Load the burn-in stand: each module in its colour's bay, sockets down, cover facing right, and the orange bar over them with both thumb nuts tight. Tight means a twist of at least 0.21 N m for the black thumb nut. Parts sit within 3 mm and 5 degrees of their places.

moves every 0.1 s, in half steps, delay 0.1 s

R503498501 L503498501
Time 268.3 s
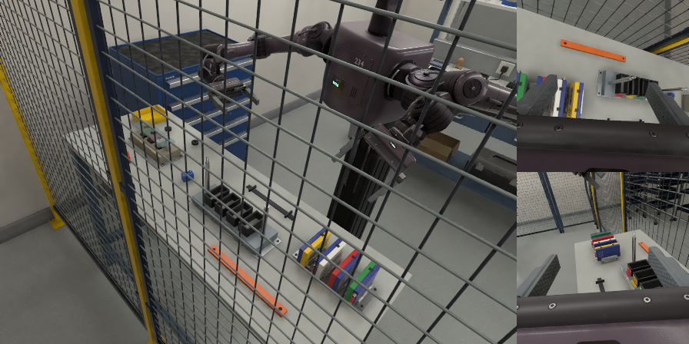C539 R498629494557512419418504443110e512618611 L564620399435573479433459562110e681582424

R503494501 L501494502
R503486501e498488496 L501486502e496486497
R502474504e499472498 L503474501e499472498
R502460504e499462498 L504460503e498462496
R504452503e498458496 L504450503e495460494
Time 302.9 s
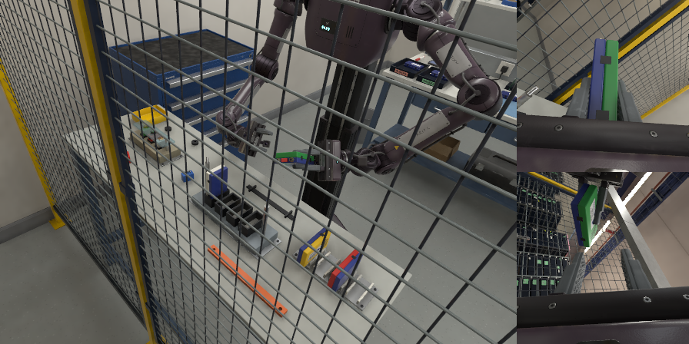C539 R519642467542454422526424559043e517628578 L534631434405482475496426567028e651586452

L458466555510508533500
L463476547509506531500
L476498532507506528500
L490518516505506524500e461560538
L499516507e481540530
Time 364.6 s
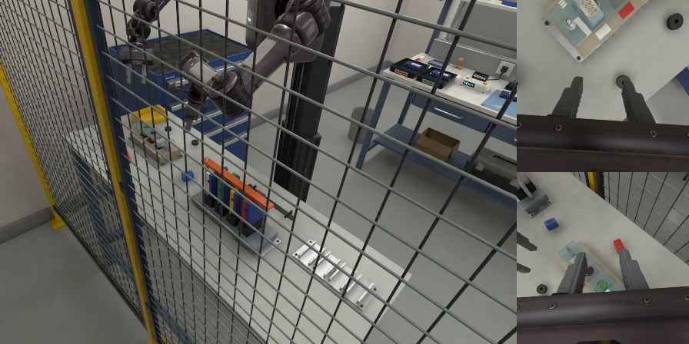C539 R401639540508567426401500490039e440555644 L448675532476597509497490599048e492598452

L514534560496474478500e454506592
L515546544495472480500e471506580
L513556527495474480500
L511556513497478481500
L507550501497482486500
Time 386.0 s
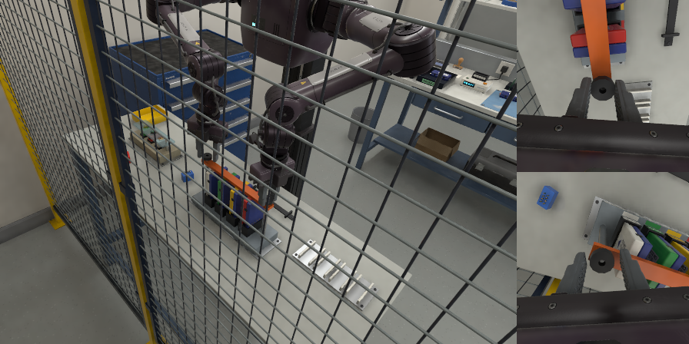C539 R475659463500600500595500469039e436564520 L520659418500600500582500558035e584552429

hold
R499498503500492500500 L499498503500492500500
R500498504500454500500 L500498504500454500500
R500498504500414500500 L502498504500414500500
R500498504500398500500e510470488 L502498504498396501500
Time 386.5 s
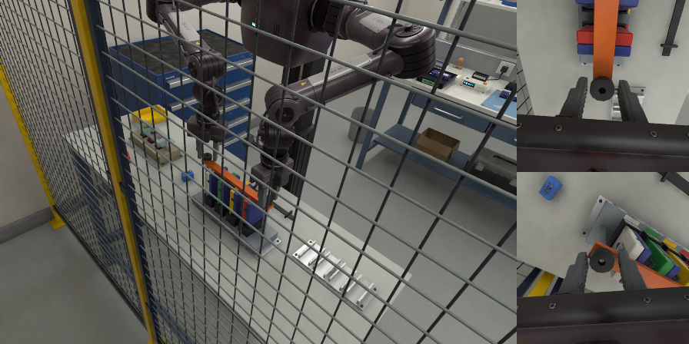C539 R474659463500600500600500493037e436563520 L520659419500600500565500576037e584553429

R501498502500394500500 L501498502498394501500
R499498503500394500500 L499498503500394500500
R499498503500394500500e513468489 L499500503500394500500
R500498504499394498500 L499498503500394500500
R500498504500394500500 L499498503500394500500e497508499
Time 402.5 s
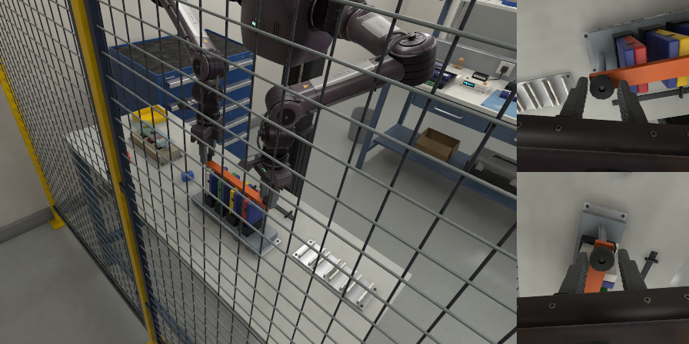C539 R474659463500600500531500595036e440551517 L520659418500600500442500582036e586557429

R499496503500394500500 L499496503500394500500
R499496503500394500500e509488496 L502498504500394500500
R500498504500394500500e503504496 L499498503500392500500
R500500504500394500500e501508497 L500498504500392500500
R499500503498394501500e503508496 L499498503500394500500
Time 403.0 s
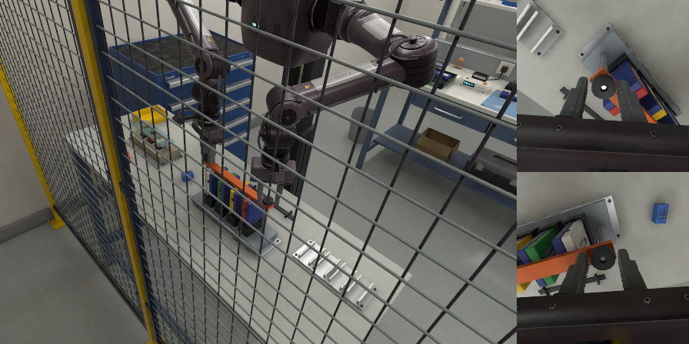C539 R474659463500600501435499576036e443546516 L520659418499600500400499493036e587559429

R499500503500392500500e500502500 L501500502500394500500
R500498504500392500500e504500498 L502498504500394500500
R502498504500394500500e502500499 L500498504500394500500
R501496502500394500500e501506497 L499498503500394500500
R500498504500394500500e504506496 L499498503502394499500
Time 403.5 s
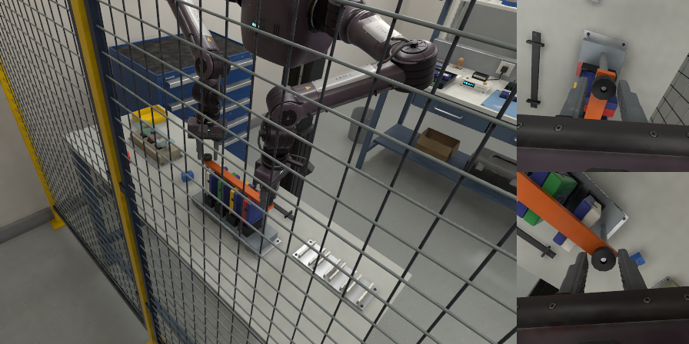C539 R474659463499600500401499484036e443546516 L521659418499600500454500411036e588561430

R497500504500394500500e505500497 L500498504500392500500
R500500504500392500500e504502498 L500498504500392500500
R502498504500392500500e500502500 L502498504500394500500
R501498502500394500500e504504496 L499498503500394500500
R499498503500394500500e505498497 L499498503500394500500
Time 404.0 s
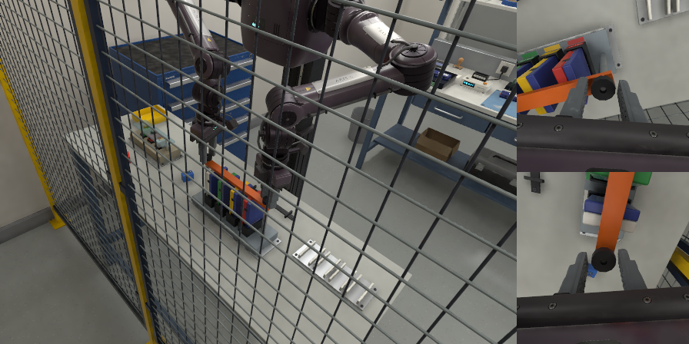C539 R474659463499600500462500407036e443546516 L521659419500600500552500415036e588563430

R500498504500394500500 L499498503500394500500
R500498504500418500500 L503498505500418500500
R501498502500462500500 L500496504500462500500
L500498504500490500500
R500498504500500500500 L499498503
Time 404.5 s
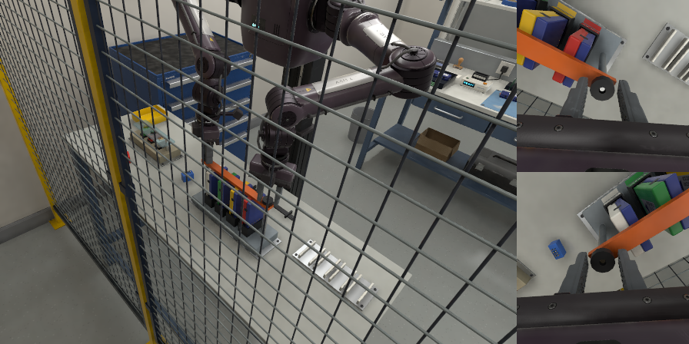C539 R475659463500600500529500404036e445542515 L521659419500600500594500467036e589565430

R498498505500500500481 L499498503500500500481
R499498503
hold
hold
hold
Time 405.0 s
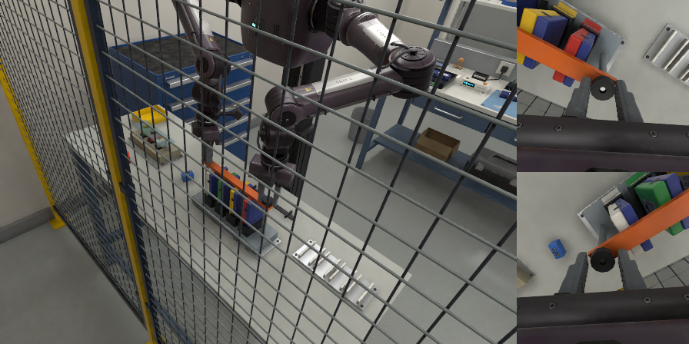C539 R474659463500600500529500404030e445542515 L520659418500600500594500467029e589565430

hold
R500498504500526500500 L501498502500526500500
R500498504500568500500 L501498502500570500500
R500498504500596500500 L501498502500598500500e496488497
R500498504500606500500 L499498503500604500500
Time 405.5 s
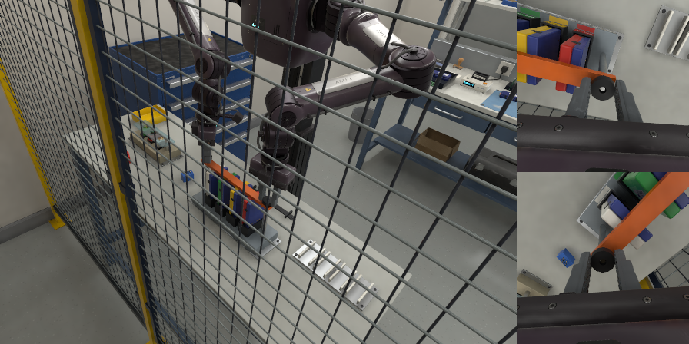C539 R474659463499600500496500400028e444544515 L521659418500600500577500437028e589564430

R500498504500608500500 L500498504500606500500
R500498504500606500500 L500498504500606500500
R500498504497606499500 L500498504500606500500
R501498506497606499500 L500498504500608500500e494488496
R501498506500606500500 L500498504500608500500
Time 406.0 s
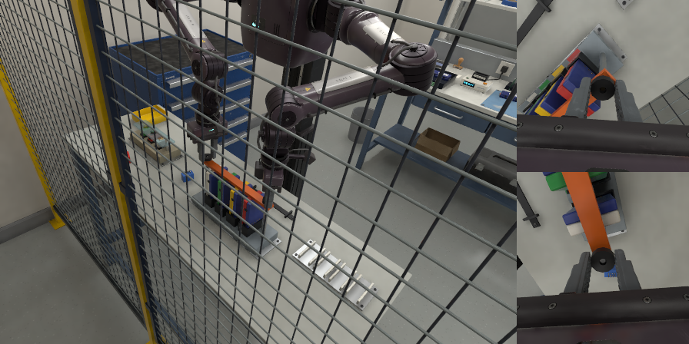C539 R474659462500600500412500452028e438554518 L521659418500600500487500401028e588562430

R501498506500606500500 L500498504500606500500
R503498505500606500500 L501498506500606500500
R503498505500606500500 L501498506500608500500
R503498505500606500500e504510498 L501498506500608500500e493490499
R503498505500606500500e505496497 L501498506500606500500
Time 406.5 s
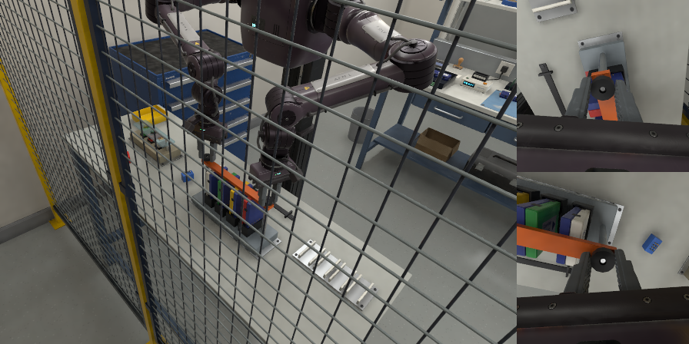C539 R474659462500600500413500550028e436564520 L520659418500600500408500460028e588560430

R503498505500608500500e506498495 L501498506500606500500
R503498505500608500500e506500495 L501498506500606500500
R503498505500606500500e504504498 L501498506500606500500
R504498504500606500500e506502495 L502498508500608500500
R504498504500606500500e505506497 L502496508500608500500
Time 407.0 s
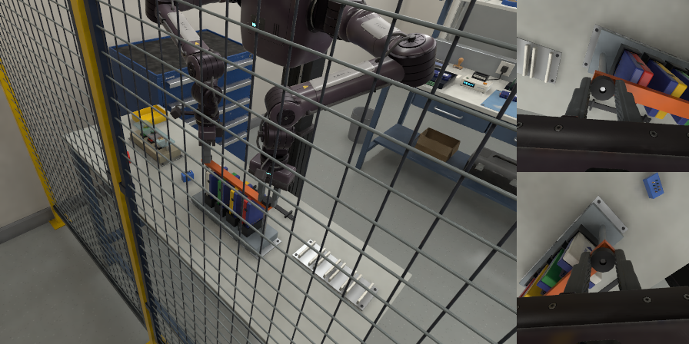C539 R474659463500600500498500600028e436563520 L520659418500600500418500557028e586558429

R504498504498606501500e506500495 L504496507500606500500
R504498503498606501500e506496495 L504496507500606500500
R504496503498606501500e506500495 L503496505500606500500
R504496503497606499500e503498496 L503496505500608500500
R504496503497606499500e503504496 L503496505500608500500
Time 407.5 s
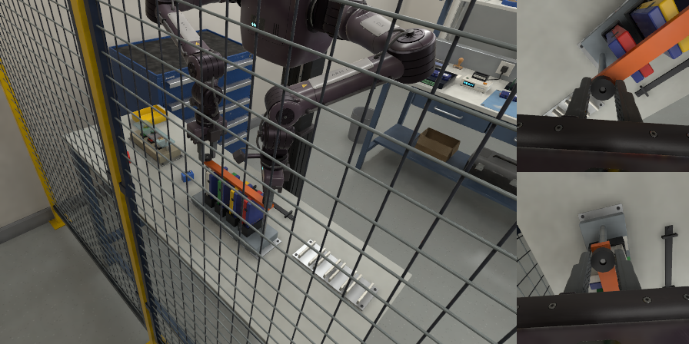C539 R474659463500600501584500554028e436563520 L520659418500600500506500600028e586555429

R504496503498606501500e504504498 L503496505500606500500
R502496504498606501500e504508498 L503496505498606501500
R502496504498582501500 L504496503498582501500
R501496502498540501500 L504496503500540500500
hold
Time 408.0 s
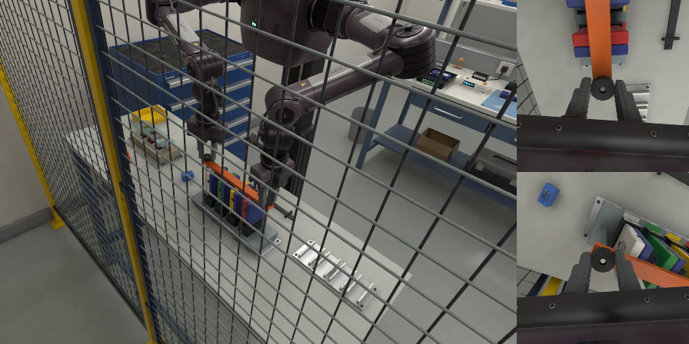C539 R474659463500600500596500470028e436565521 L520659418500600500581500559028e584553429

hold
hold
hold
R501496502498500501514 L502496504498498501515
R501496502498500501508 L502496504498498501508
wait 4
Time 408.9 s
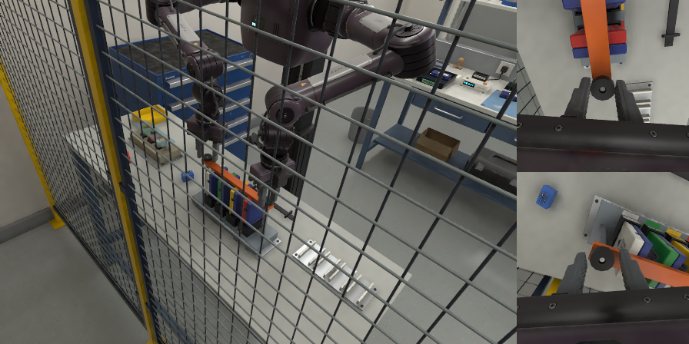C539 R474659462500600500595500469042e436566521 L520659418500600500582500558036e584553429

hold
hold
R498500505500476500500 L499498503500476500500
R500500504500434500500e505478493 L501498502500434500500
R502498504500404500500 L502498504500404500500
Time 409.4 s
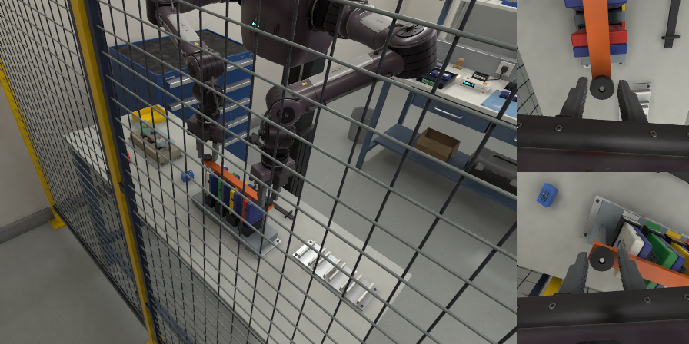C539 R474659463500600500597500476036e436565521 L520659418499600500577500564036e585553429

R501496502500396500500 L502498504500396500500
R499498503500396500500 L502498504500396500500
R500498504500396500500e512466487 L500498504500396500500
R500498504500394500500 L499498503500394500500e496504497
R499498503500396500500 L499498503500394500500
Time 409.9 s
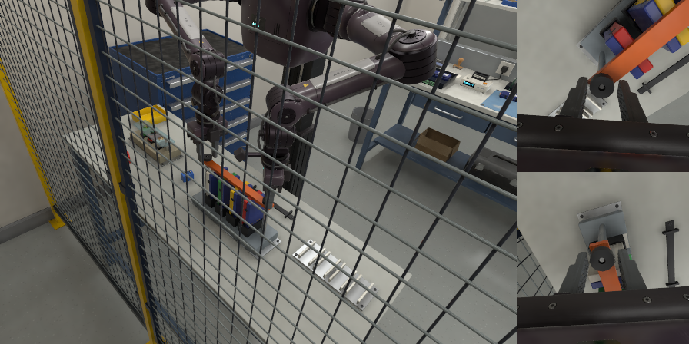C539 R474659463500600500575500566036e438556518 L521659419500600500491500600036e586556429

R501498502500396500500 L499498503500396500500
R502498504500396500500e521468487 L502498504500396500500
R500498504500396500500 L502498504500396500500
R500498504500396500500e516480492 L499498503500396500500
R500498504500394500500e511496495 L499498503500394500500
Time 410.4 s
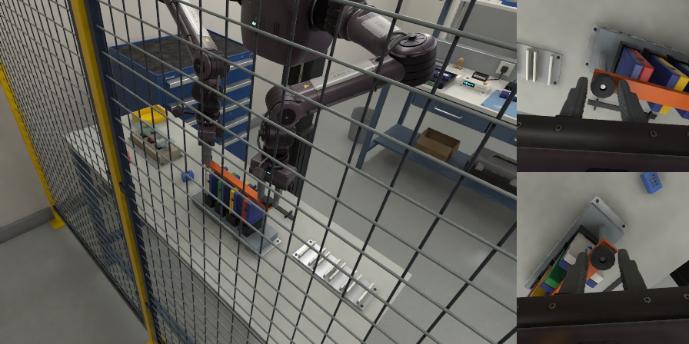C539 R474659463500600500484500599036e442547516 L521659418500600500411500546036e587558429

R499498503500396500500e505500497 L499498503500394500500
R499498503498396501500e500500500 L500498504500396500500
R499498503500396500500e502498499 L502498504500396500500
R500498504500396500500e505496497 L499496503500396500500
R502498504500394500500e504498498 L500498504500396500500
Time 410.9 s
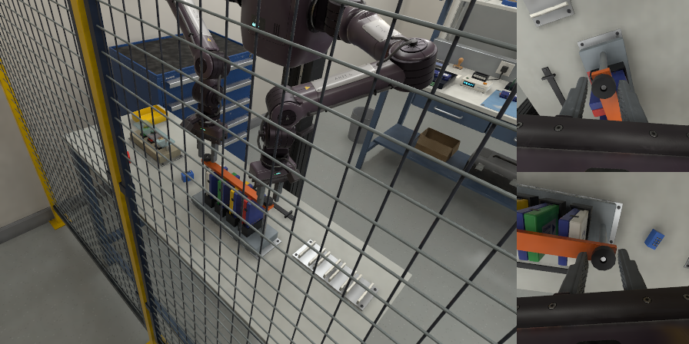C539 R474659463500600500408499539036e443546516 L520659418499600500414500449036e588560430

R501498502500394500500e503508496 L499498503500396500500
R499500503500396500500e503508496 L502498504500394500500
R499500503500396500500e502500499 L499498503500394500500
R500498504500394500500e502502499 L500500504500396500500
R500498504500396500500e500502500 L502498504500396500500
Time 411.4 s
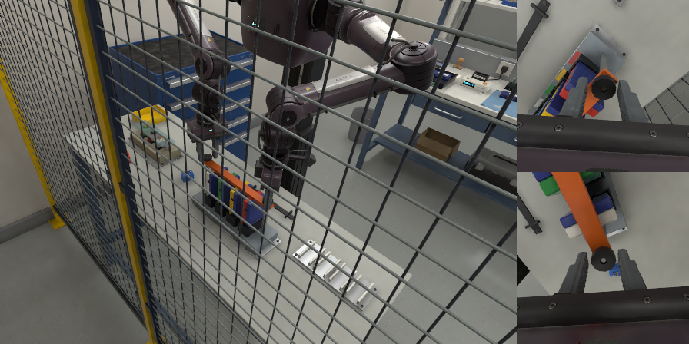C539 R474659463499600500418500443036e443545515 L520659418500600500497500400036e588562430

R500498504500396500500e504506496 L501498502500394500500
R499498503500396500500e506504495 L499498503500394500500
R501500502500396500500e504500498 L500498504500396500500
R500500504500418500500 L500498504501420502500
R500498504500462500500 L500498504501462502500
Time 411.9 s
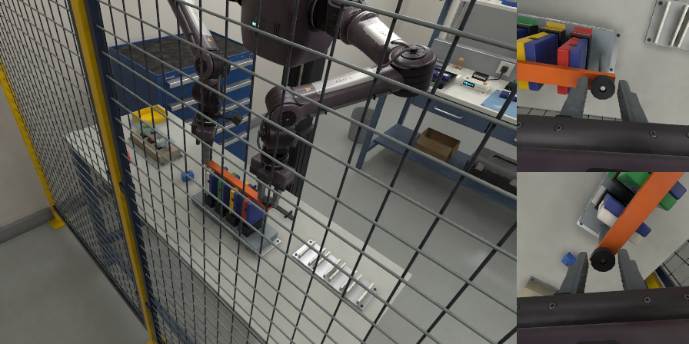C539 R474659463500600500504500400036e443545515 L520659418500600500583500444036e588564430

R502496504500492500500
hold
R499498503500500500482 L499498503500500500481
hold
hold
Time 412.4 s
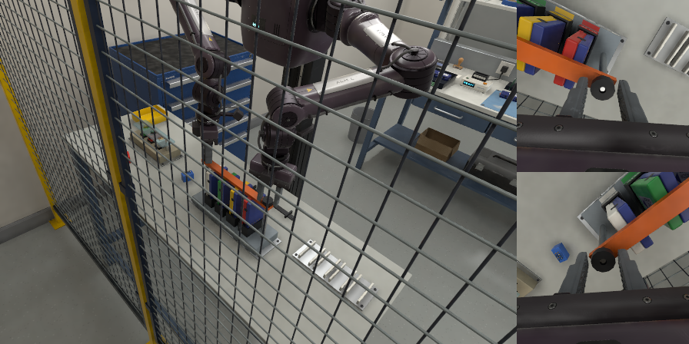C539 R474659463500600500521500402036e444544515 L520659419499600500591501459036e589565431

hold
hold
hold
R500500504500524500500 L502498504500526500500
R500500504500568500500 L502498504500570500500e492494497
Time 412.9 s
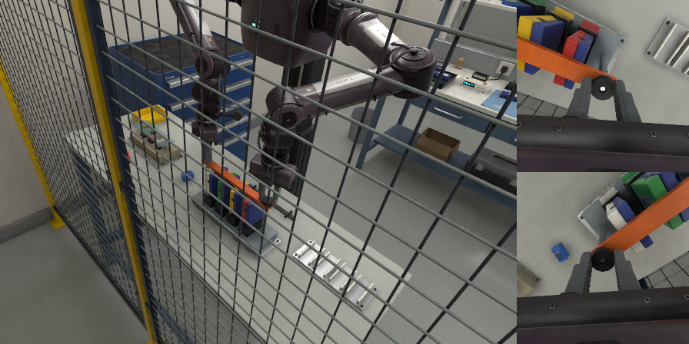C539 R474659463500600500521500402027e444544515 L520659418500600500591500459027e589565431

R500498504500598500500 L500498504500598500500
R500498504500606500500 L500498504500604500500
R500498504500608500500 L500498504498606501500e489494496
R500498504500608500500 L500498504498608501500
R500498504500606500500 L500498504498608501500
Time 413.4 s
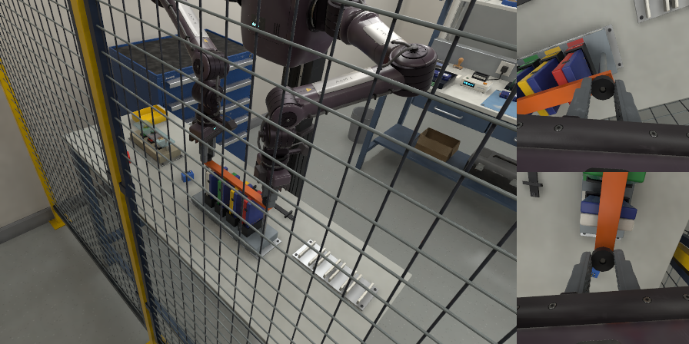C539 R474659462499600500440500420027e440552517 L521659418500600500529500404027e588563430

R501498506498606501500 L500498504498608501500
R503498505498608501500 L500498504498606501500e494490496
R503498505498608501500 L500498504498606501500
R503498505498606501500 L501496506498608501500
R503498505498606501500e504512498 L501496506498608501500
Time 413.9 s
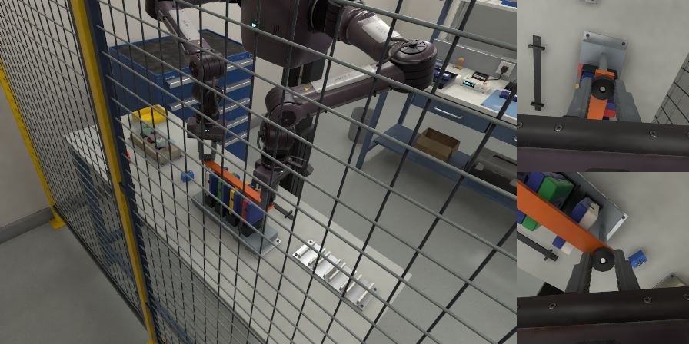C539 R474659462499600500401499511027e436562520 L521659418500600500433500426027e588561430

R503498505498608501500e506500495 L501496506498608501500
R503498505498606501500e506502495 L501496506498606501500
R503498505498606501500e506498495 L501496506498606501500
R503498505499608498500e504502496 L501496506500608500500
R503498505499608498500e504500496 L501496506500608500500
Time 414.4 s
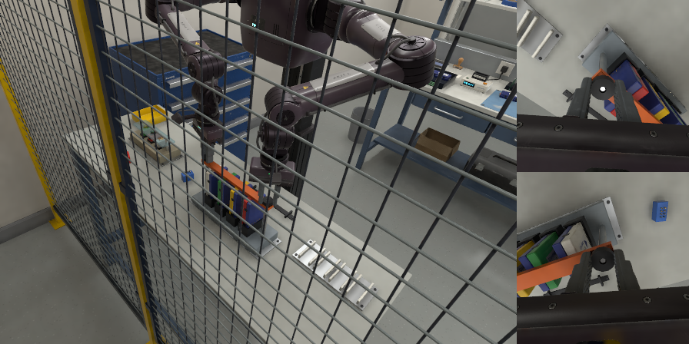C539 R474659462499600500458499591027e436563520 L520659418500600500402500519027e587559429

R503498505498606501500e504500498 L501496506500606500500
R504498504498606501500e504502498 L504496507500606500500
R504498503497606499500e502504499 L504496507500608500500
R504498503497608499500e502504499 L503496505500608500500
R504498503497608499500e502500499 L503496505500608500500
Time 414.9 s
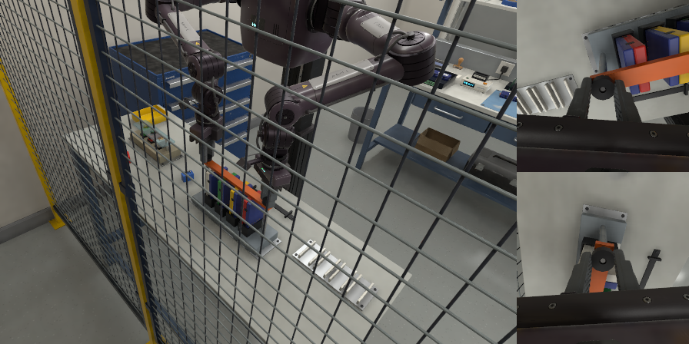C539 R474659463499600501555500583027e436563520 L520659418500600500466500594027e586556429

R504498503498584501500e504498498 L503496505500582500500
R502498504500540500500 L503496505500540500500
R502498504500512500500
hold
hold
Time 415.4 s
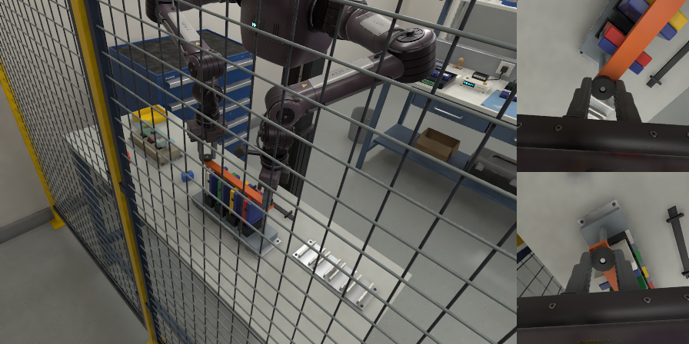C539 R474659463499600500592500540027e436563520 L520659418500600500522500597027e586555429

R502498504499504498521 L503496505500502500521
hold
hold
hold
hold
hold
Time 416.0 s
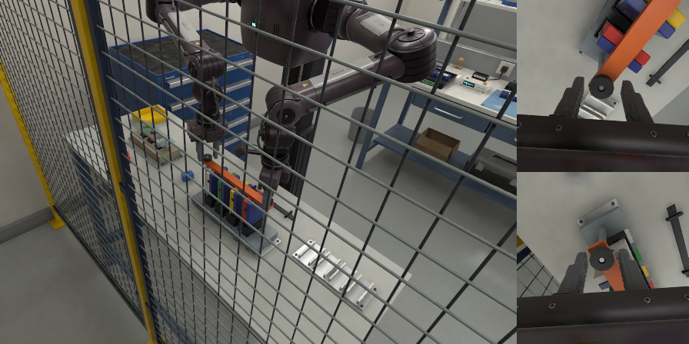C539 R475659463500600500592500539045e436563520 L521659419500600500523500597048e586555429

R499482503e504482494 L498482501
R499454503498500501500e501450493 L499454503500498500500
R499436503494494496500e488432508 L501436502499492507500
R499432507487484491500e470438529 L504432498499484516500
R497440508481478489500 L504440498499480521500
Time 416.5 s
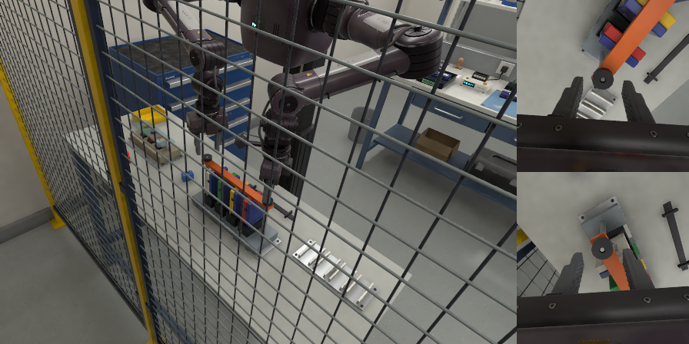C539 R474651462501600498592500540048e435554521 L520651418497600500521501598048e590553430

R498452505480476487500 L501450497498478523500
R496462504479476486500 L500460496498476523500
R496464502479476486500 L498464492498476523500
R497464504480478487500 L499466494498476523500
R499464507480478487500 L502464495499478525500
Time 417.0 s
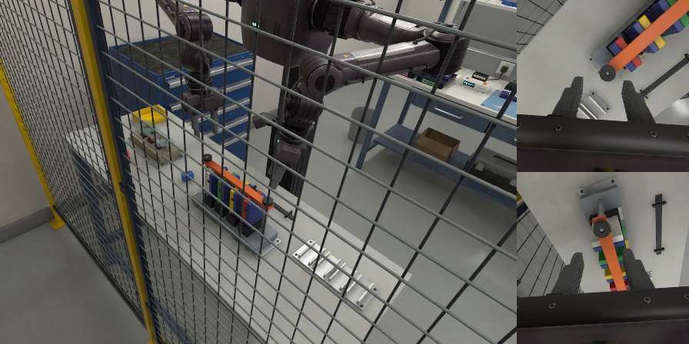C539 R474638463515597481580499560048e422547534 L521637416476597495499505600048e607554439

R499466507482478487500 L504466496500480522500
R499470507485480487500 L503468496498480519500
R498478505489486492500 L501478497498486514500
R499490503494494496500
L498498501
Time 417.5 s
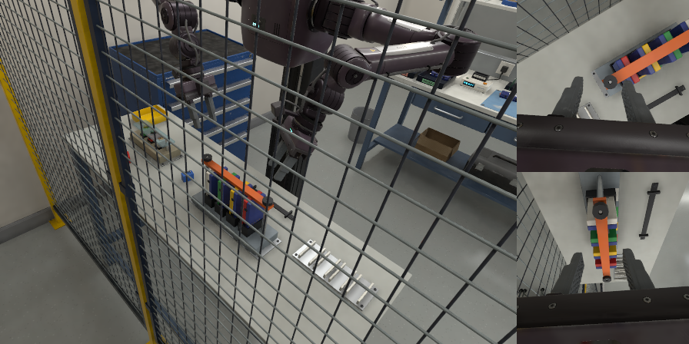C539 R473629464530591471568501573048e415547546 L521629414460591488480504598048e618557449

hold
R499500503
hold
hold
hold
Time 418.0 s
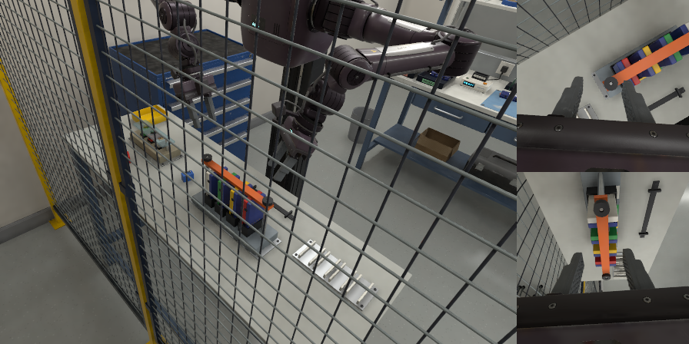C539 R473629464530591471567501574048e415548547 L521629414459591488480503598048e618557449

hold
hold
hold
hold
hold
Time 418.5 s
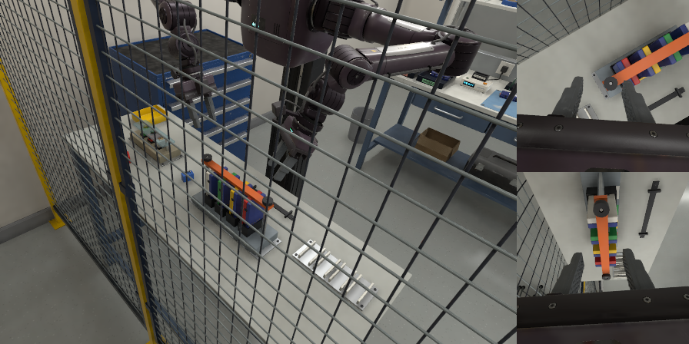C539 R473629464530591471567501574048e415548547 L521629414459591488480504598048e618557449

hold
hold
hold
hold
hold
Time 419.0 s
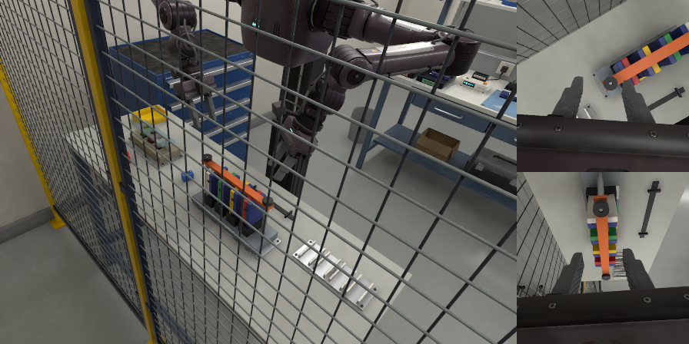C539 R473629464530591471567501574048e415548547 L521629414459591488480504598048e618557449

done
